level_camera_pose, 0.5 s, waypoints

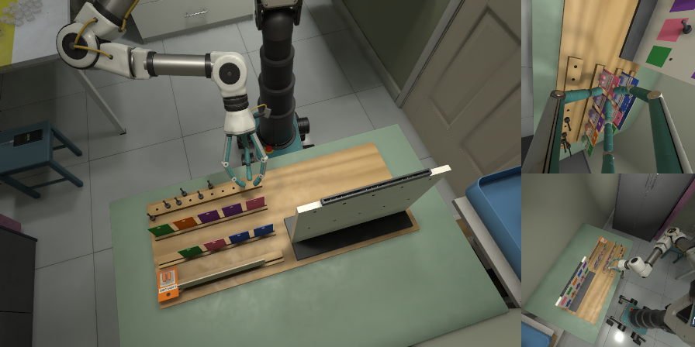R -58 765 357, 10 80 -59, 1 -59 -81, 24, tips 0 -18 199, 16 9 199, -16 9 200. Base. Camera 889, -3 90 44, 100 4 0
R485691339510580441501441419024t500500500i500500500m500500500 B500500500

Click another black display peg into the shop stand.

R454695346500600497494497400024i499500500
